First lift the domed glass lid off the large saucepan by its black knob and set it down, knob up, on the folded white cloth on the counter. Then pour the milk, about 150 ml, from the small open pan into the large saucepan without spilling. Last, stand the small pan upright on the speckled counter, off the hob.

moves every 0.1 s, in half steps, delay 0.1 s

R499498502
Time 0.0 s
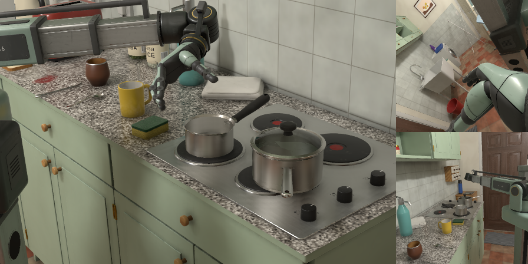C524 R492619572532532411406522474096t515488623i521606624m504606625r487607622e477602627

R501500503497498498500t500503501i500497501m500496500r500496500
R501504505490494497500t500507501i500493501m500493500r500493500
R506512510481486493500t500510501i500490501m500490500r500490500
R507518511472480493500t500511500i500490500m500490500r500490500
R511522513467474490500t500510500i500491500m500489500r500490500
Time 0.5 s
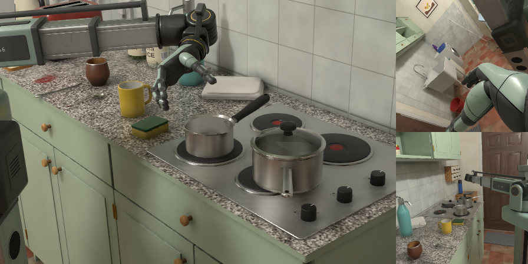C524 R493620572537525410408522468085t515497624i521596626m504597625r488597622e474607630

R511522513465470489500t500505501i500498500m500498500r500494500
R511522513467468490500t500517500i500491500m500494500r500496500
R511522513468468491500t500502500i500498500m500498500
R511522513471466490500t500506500i500497500m500497500
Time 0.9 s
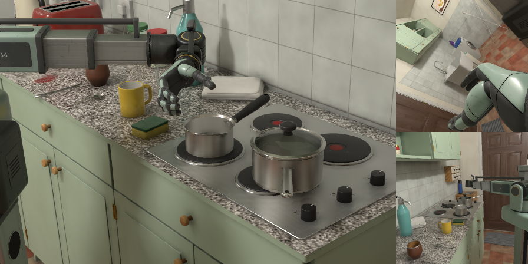C524 R496623574553504415417519448062t515511625i521587626m504589625r488589622e466620633

R512522514473464491500t500493500i500502500
R513522513473462491500
R514522511474462494500t500495499
R514522511477462496500
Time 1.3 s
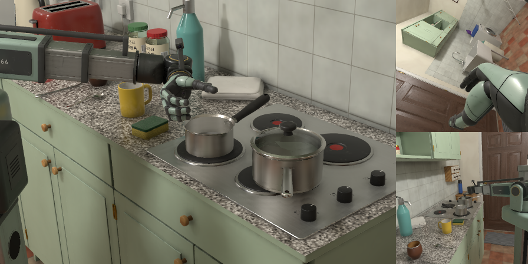C524 R499627577570487430431512429067t515506625i521588626m504588625r488589622e457631632

R514520511479460497500
R514520511480458498500
R516518512482456499500
R518518513485456503500
